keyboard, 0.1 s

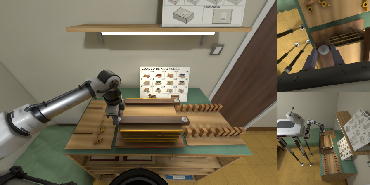R -108 412 302, 0 100 0, 4 0 100, 38. Base. Head 0 39. Camera 613, 0 63 78, 100 0 0

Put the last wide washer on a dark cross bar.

> r4
